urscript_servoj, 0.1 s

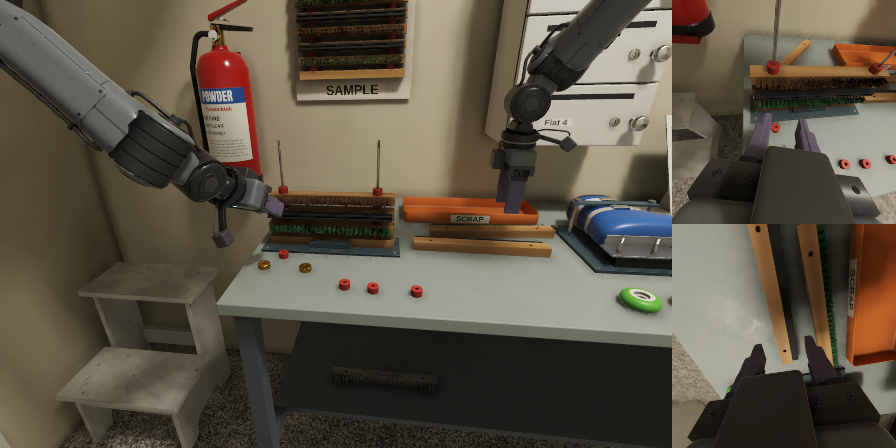R joints -4 57 -43 89 -42 -32 -2, 245 -406 120, 0 0 -100, 100 -3 0, 57. L joints -27 25 -73 82 58 2 25, 118 96 144, 79 -21 -58, -26 -97 0, 36. Torso joints 691. Base. Camera -514 -140 402, 90 14 -41, 14 -99 -3
servoj([-0.0689, 0.9983, -0.7510, 1.5486, -0.7277, -0.5538, -0.0372]) # right
rq_move(101) # right
servoj([-0.4788, 0.4419, -1.2662, 1.4290, 1.0069, 0.0343, 0.4295]) # left
rq_move(157) # left
set_torso([0.691])
set_base([0.000, 0.000, 0.0000])

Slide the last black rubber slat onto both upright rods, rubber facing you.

servoj([-0.0450, 0.9122, -0.7865, 1.4780, -0.6823, -0.5870, -0.0839]) # right
servoj([-0.4791, 0.4429, -1.2662, 1.4300, 1.0072, 0.0340, 0.4292]) # left
